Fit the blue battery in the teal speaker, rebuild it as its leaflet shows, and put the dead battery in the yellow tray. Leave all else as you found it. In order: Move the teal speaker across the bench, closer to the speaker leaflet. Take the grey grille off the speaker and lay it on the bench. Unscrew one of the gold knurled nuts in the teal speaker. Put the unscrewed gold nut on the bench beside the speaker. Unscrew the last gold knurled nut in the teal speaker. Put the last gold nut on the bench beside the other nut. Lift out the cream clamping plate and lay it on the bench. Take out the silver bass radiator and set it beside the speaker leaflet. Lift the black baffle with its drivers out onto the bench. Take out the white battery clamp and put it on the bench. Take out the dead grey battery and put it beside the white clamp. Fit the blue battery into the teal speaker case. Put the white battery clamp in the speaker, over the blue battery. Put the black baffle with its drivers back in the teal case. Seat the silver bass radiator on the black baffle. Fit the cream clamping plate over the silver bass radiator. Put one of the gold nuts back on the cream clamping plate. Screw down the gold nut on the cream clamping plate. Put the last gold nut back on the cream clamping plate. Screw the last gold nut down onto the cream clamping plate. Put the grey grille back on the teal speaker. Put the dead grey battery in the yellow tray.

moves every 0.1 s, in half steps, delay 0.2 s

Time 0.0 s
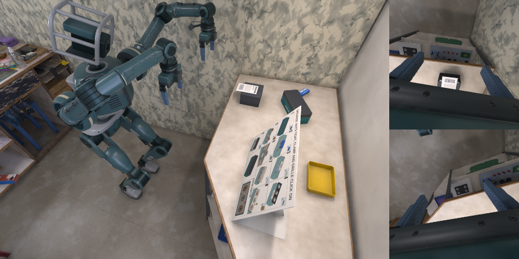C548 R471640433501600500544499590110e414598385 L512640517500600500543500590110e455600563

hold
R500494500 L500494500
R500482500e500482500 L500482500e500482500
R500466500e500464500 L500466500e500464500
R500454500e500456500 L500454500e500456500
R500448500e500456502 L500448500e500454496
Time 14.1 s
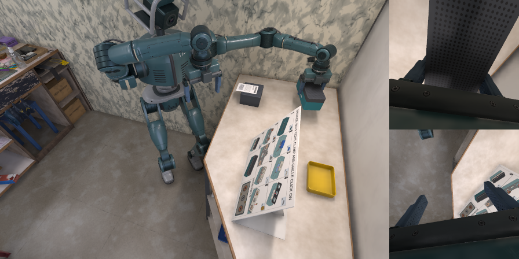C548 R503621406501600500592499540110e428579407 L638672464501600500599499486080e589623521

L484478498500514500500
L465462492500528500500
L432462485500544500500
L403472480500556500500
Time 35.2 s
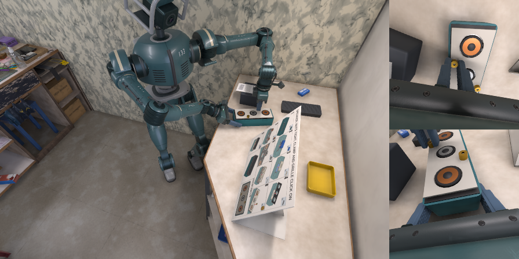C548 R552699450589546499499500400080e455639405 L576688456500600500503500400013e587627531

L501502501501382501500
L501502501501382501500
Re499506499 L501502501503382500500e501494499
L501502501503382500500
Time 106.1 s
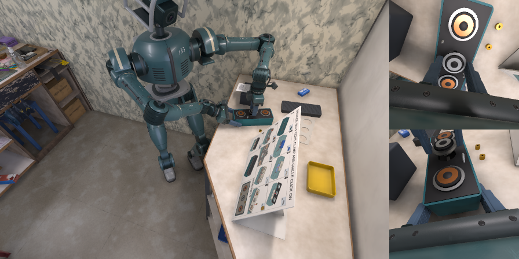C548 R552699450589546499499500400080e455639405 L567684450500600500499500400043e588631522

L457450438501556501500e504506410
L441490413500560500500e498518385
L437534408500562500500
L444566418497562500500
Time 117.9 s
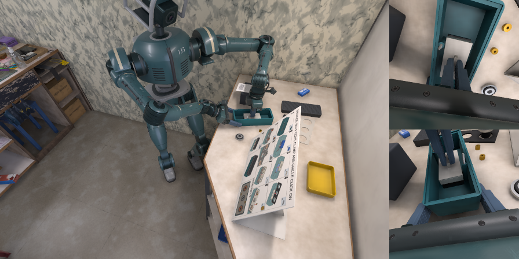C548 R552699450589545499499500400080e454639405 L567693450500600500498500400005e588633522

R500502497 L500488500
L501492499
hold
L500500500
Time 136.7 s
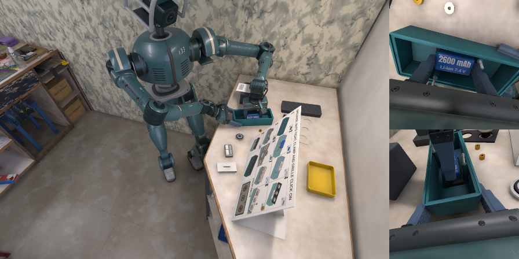C548 R552699450589545499499500400080e454639405 L568697450507599512400507502069e588640515

L490500490
L493502493493500504500
L497504494486500508500
L497506497483500511500
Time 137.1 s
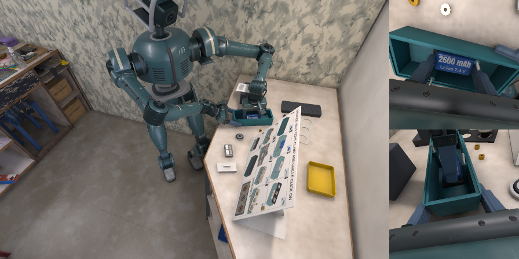C548 R552699450589546498498500400080e454639405 L567697449506599511400506502069e588640515

L497508497484498510500
L500508500489498505500
L503508500
L503506500
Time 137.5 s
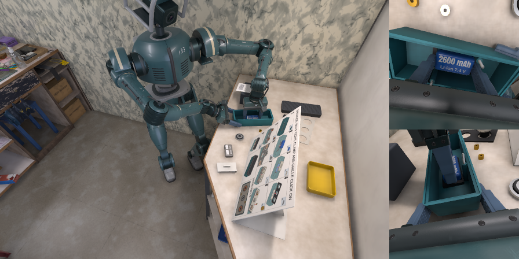C548 R552699450589546498498500400080e454639405 L567699450500600501400500502069e588637522

hold
hold
L500500500
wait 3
L501500499500500500511
L503502500
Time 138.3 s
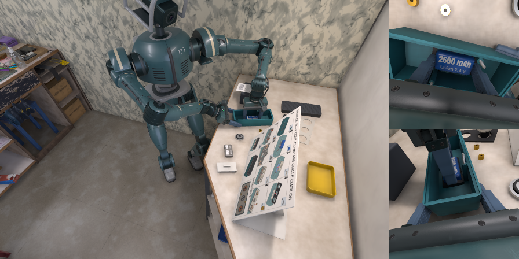C548 R552699450589546498498500400080e454639405 L567699450500600500400500502069e588637522

hold
hold
hold
L500498500
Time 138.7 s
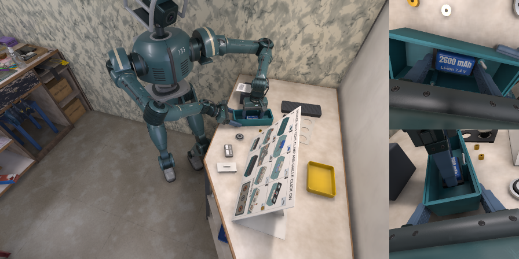C548 R552699450589546499498500400080e454639405 L568700450500600500400500502080e588637522

L500492500
L500482500
L500472500
L500458500
L500446500
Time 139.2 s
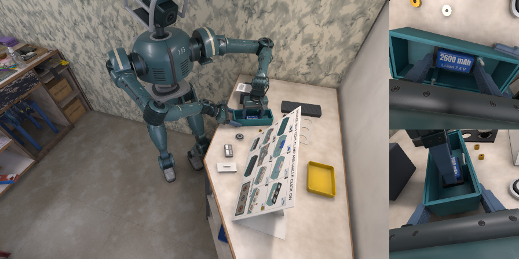C548 R552699450589546499498500400080e454639405 L568696450500600500400500502080e588636522

L500440500
L495440491500492500460
L481450466500476500460
L466466439501460501460
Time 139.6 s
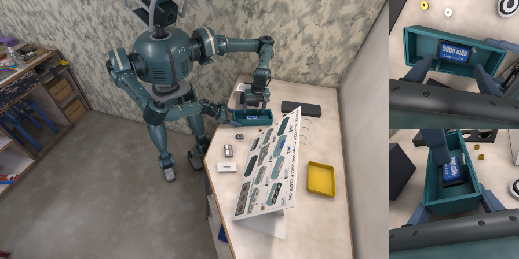C548 R552699450589546499498500400080e454639405 L567683449500600500400500499076e588634521

L455484416501448501460
L448496406500444500462
L444504404500444500500e479514386
L445508403500444500500e475500393
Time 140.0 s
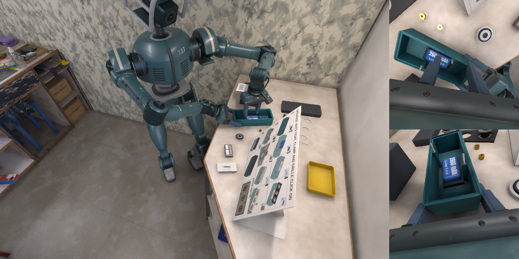C548 R552699450589545499498500400080e454639405 L558678432500600500407500464040e587642500

L445510403500442500500e469494399
L445512403500442500500e461494402
L445512403500444500500e451502406
L445514403499444501500e444504410
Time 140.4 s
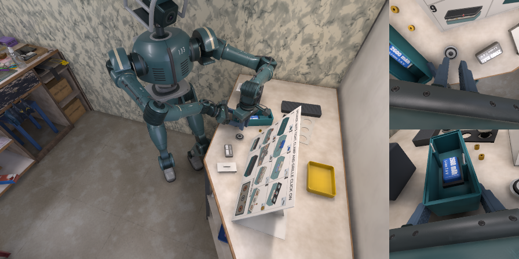C548 R552699450589546499498500400080e454639405 L545680411500600501431500428020e580641476

L445518403497442500500e436508417
L448520403499442499500e428506419
L449526407500444500500e422504425
L455532419499450501500e428504439
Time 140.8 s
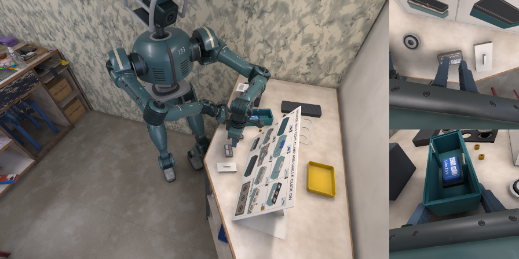C548 R552699450589546499498500400080e454639405 L533684390500600501467501406020e565642457

L469538441497460500500
L484534466497472500500
L495520486
L500506497
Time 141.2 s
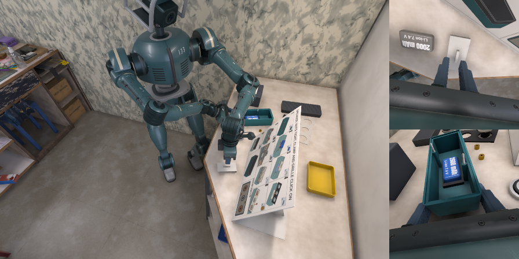C548 R552699450589546499498500400080e454639405 L526691377500600500497500400020e553643447

L501502501500500500500
hold
hold
L500514500
L501528499
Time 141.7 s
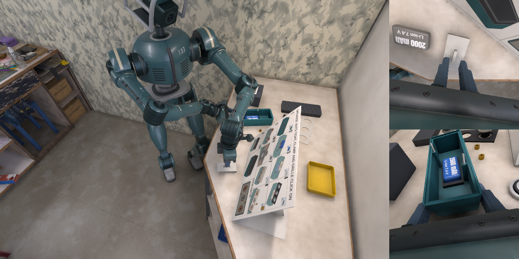C548 R552699450589546499499500400080e454639405 L526691376500600500498500400020e552643447

L500532500
L500526500500500500493
L501518501
hold
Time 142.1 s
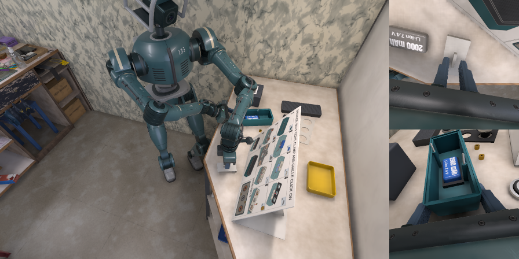C548 R552699450589546499499500400080e454639405 L526697376500600500498500400017e551646447

L501500499
L501500499500500500487
hold
hold
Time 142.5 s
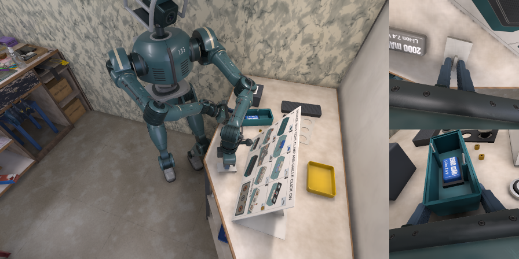C548 R552699450589546499499500400080e454639405 L526698376500600500498500400008e551647447

hold
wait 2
L500492500
L501480504
L514462523
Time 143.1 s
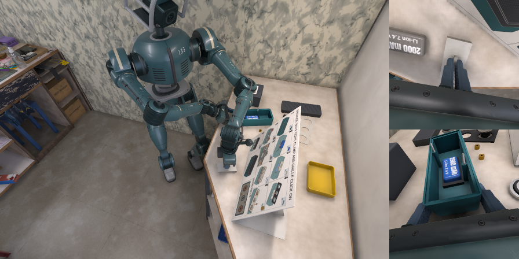C548 R552699450589546499499500400080e454639405 L526698376500600500498500400005e551646447

L529450547
L541454571
L549462589
L553468596
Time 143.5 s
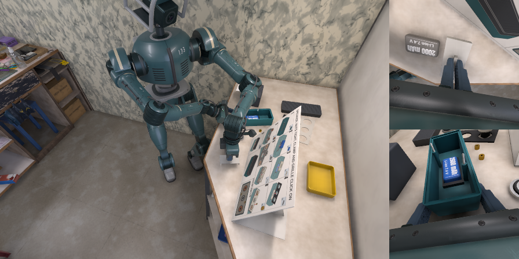C548 R552699450589546499499500400080e454639405 L531688386500600499498499400005e562645454

L555472597e571486582
L553476599e569470589
L553476599e562470596
L555478597
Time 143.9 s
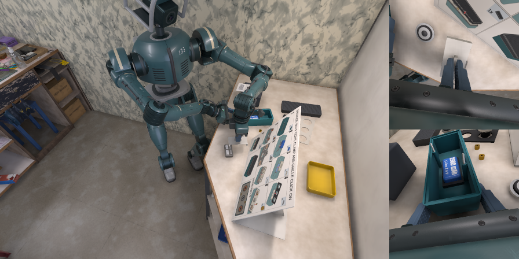C548 R552699450589545499499500400080e454639405 L543682407500600499498499400005e578642473

L555478597
L555480597
L555484597
L555488597
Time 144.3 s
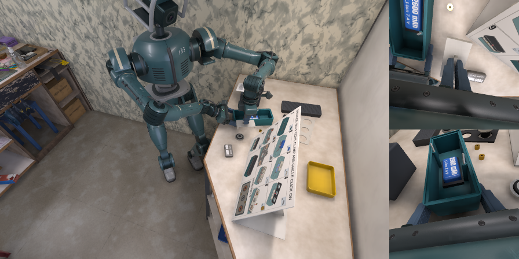C548 R552699450589545499499500400080e454639405 L555677428500600500499500400005e587637495

L552496591
L540510570
L525522546
L512516521
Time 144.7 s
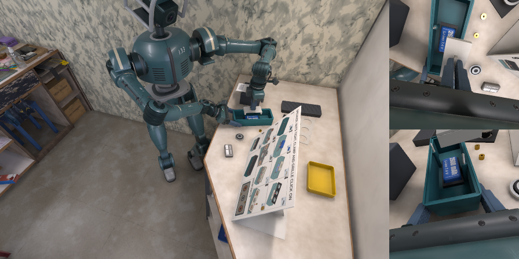C548 R552699450589546499499500400080e454639405 L566676447499600500498500400005e589632518

hold
L500502500
hold
L500504500
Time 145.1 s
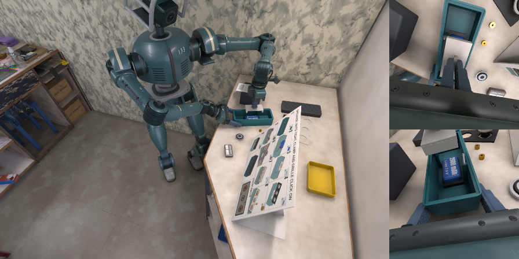C548 R552699450589546499499500400080e454639405 L567678450499600500498500400005e589631522

L500518500
L501538499
L501554499
L500560500
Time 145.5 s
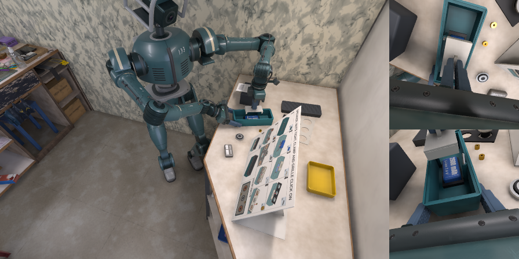C548 R552699450589546499499500400080e454639405 L567684449499600500498500400005e588632522

L500552500
L500540500
L500526500
L500516500
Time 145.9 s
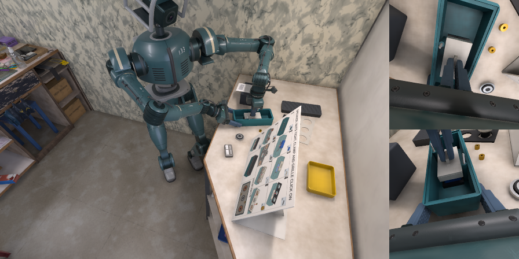C548 R552699450589545499499500400080e454639405 L567694449499600500498500400005e588634522

L500512500
L500518500
L500524500
L500528500
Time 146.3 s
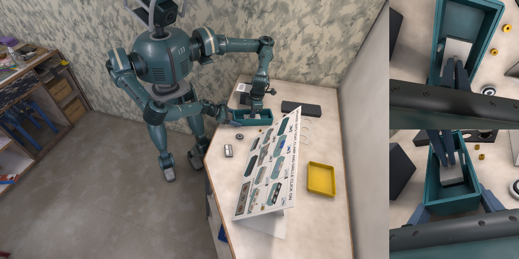C548 R552699450589545499499500400080e454639405 L567695450500600500498500400005e588635522

L500530500500500500500
hold
hold
R503506500 L500518500
R503510500 L500506500
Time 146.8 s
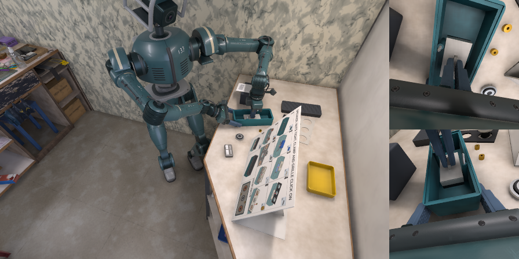C548 R552699450589545499499500400080e454639405 L567695450500600500498500400005e588635522

L500498500
L500492500
R501512499
hold
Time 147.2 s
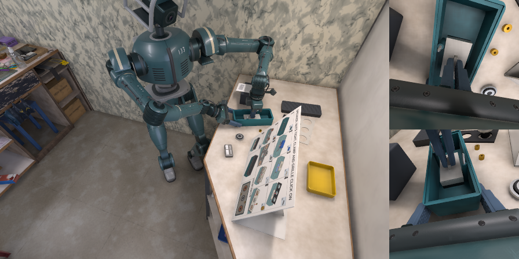C548 R552699450589545499499500400080e454640405 L567695450500600500498500400005e588635522

R501512499
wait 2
R501508499 L501498499
R501502499 L501502499
hold
L500500500
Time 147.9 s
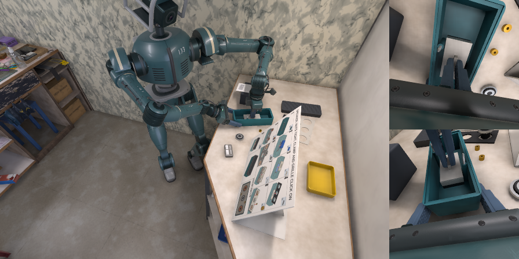C548 R552699450589545499499500400080e454639405 L567695450500600500498500400005e588635522

hold
hold
L500500500500500500512
L500502500
hold
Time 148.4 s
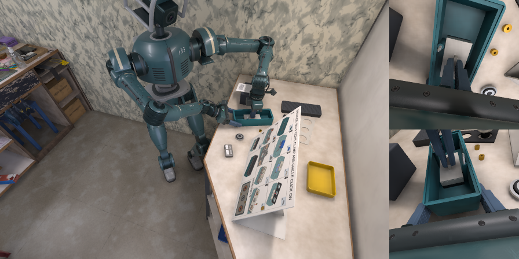C548 R552699450589545499499500400080e454639405 L567695449500600500498500400008e588635522

hold
hold
L500500500
L500490500
L500474500
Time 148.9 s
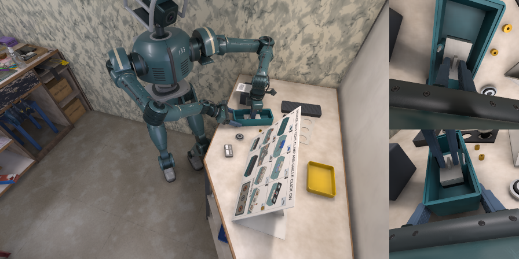C548 R552699450589545499499500400080e454639405 L567696449500600500498500400017e588635522

L500454500
L500438500
L507436482500480500490
L518448449500444500500e505504448
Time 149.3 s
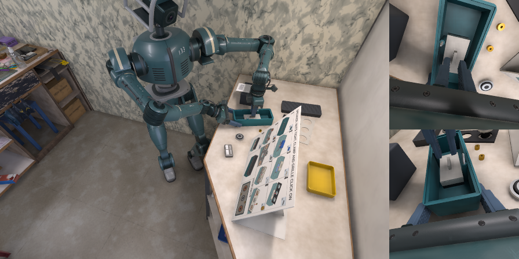C548 R552699450589545499499500400080e454639405 L567686449500600500498500400017e588633522

L538470424501416501500e504510427
L564494416501402501500
L588514427500402500500
L604526447500410500500
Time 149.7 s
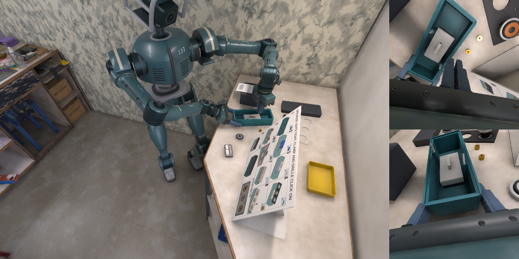C548 R552699450589545499499500400080e454639405 L576679435499600500552501415003e589635509

L612532475499434499500
L613538505499470499500
L596544522
L566548525
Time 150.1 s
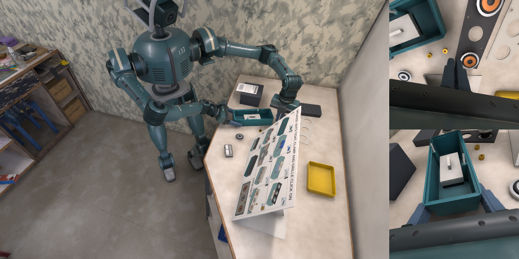C548 R552699450589545499499500400080e454639405 L602686430499600500586501449003e588637503

L535538519
L515518510
hold
hold
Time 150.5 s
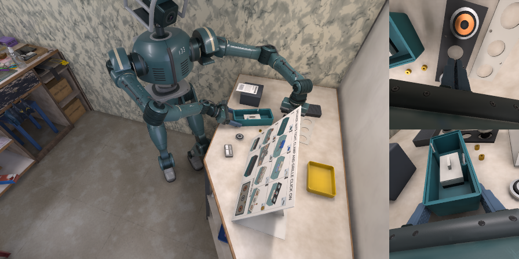C548 R552699450589545499499500400080e454639405 L608692433499600500586501448003e588638506

hold
L500514500
L500528500
L500538500
L501538501
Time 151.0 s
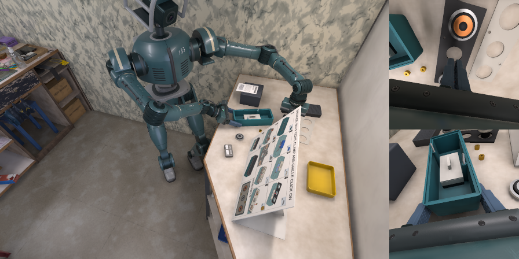C548 R552699450589545499499500400080e454639405 L608694433499600500586500448003e588639506

L501534501
L500524500500500500508
L499514499
L499506499
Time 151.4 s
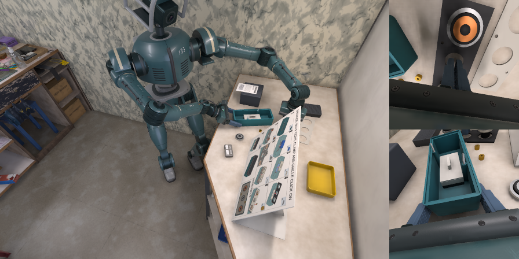C548 R552699450589545499499500400080e454639405 L608702433499600500585501448003e588641505

L500502500
L500502500500500500509
hold
hold
